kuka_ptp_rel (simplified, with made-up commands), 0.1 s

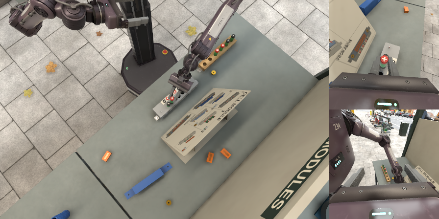R joints 1 61 31 144 -63 43 -111, 306 -104 1369, 3 95 -32, 99 3 16, 110. L joints 62 26 -106 83 -11 -12 -108, 528 -62 938, 38 -61 -69, -85 -53 0, 20. Torso joints 912. Base. Camera 808 -242 1976, -23 11 -97, 43 90 0

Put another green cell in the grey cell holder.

L: PTP_REL {A1 -0.46, A2 -0.29, A3 -0.17, A4 -0.68, A5 0.48, A6 0.24, A7 -0.31}
L: GRIP(0.0)
